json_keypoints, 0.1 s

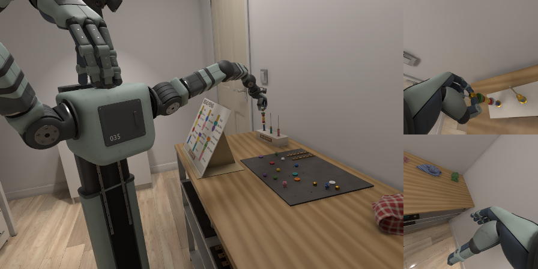R 517 -220 467, 0 0 -100, 100 0 0, 81, tips 13 -10 103, 18 89 104, 3 90 105, -11 90 102. L 78 856 161, 5 0 -100, 8 -100 0, 3, tips 15 -27 90, 16 -48 92, 5 -37 54, -8 -36 48. Base. Camera 886 -377 482, -70 65 -28, 70 71 -9
{"right": {"points": [517.3, -219.9, 586.6, 466.7, -220.0, 466.7, 567.3, -220.1, 466.5], "thumb": [12.5, -10.3, 103.3], "index": [17.8, 89.0, 104.3], "middle": [3.3, 89.6, 105.3], "ring": [-10.6, 89.9, 102.2]}, "left": {"points": [71.8, 856.3, 281.3, 78.9, 844.6, 161.5, 76.9, 867.8, 161.4], "thumb": [14.8, -26.9, 90.1], "index": [15.8, -48.4, 91.6], "middle": [5.2, -37.2, 54.2], "ring": [-8.4, -35.5, 48.3]}, "base": [0.0, 0.0, 0.000]}

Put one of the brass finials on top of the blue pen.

{"right": {"points": [516.6, -220.1, 586.8, 466.1, -220.0, 466.9, 566.7, -220.1, 466.8]}, "left": {"points": [71.1, 855.9, 277.2, 78.1, 845.9, 157.4, 76.4, 865.9, 157.3], "thumb": [15.4, -30.8, 88.7], "index": [16.3, -45.3, 89.9], "middle": [5.2, -36.8, 54.5], "ring": [-8.4, -35.2, 48.5]}, "base": [0.0, -0.1, 0.000]}
